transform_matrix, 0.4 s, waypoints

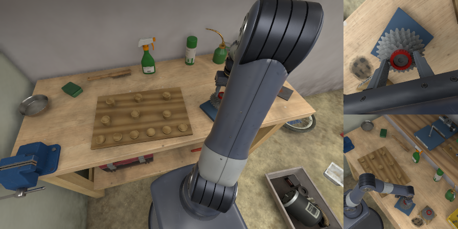R 416 -254 116, 0 0 -100, 37 93 0, 50. Camera 9 131 668, 55 -17 -82, -30 -95 0
matrix: -0.931 0.365 0.005 0.416 0.365 0.931 0.002 -0.254 -0.004 0.004 -1.000 0.116; gripper: 0.050

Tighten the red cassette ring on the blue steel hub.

matrix: -0.891 -0.454 0.003 0.416 -0.454 0.891 0.000 -0.254 -0.003 -0.001 -1.000 0.117
